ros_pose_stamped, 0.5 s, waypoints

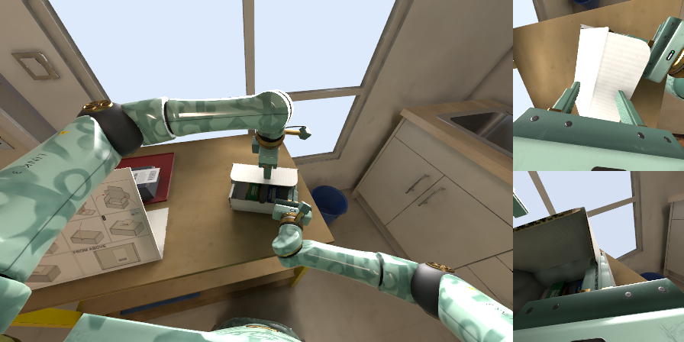R 522 -75 907, 100 -8 -6, -8 -100 -5, 2. L 522 16 1012, 24 0 -97, -97 1 -24, 65. Base. Camera 141 9 1387, 68 8 -73, 11 -99 0
right_pose: {position: {x: 0.5218, y: -0.0747, z: 0.9073}, orientation: {x: 0.725, y: -0.047, z: 0.687, w: 0.010}}
right_gripper: {position: 0.0019}
left_pose: {position: {x: 0.5221, y: 0.0159, z: 1.0123}, orientation: {x: -0.698, y: 0.706, z: -0.083, w: 0.086}}
left_gripper: {position: 0.0645}
base: {forward: 0.0000, left: 0.0000, turn_left: 0.000}

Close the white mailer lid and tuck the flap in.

right_pose: {position: {x: 0.5221, y: -0.0745, z: 0.9076}, orientation: {x: 0.726, y: -0.047, z: 0.686, w: 0.011}}
right_gripper: {position: 0.0000}
left_pose: {position: {x: 0.5343, y: 0.0161, z: 0.9693}, orientation: {x: -0.701, y: 0.703, z: -0.082, w: 0.086}}
left_gripper: {position: 0.0465}
base: {forward: 0.0001, left: -0.0001, turn_left: 0.000}
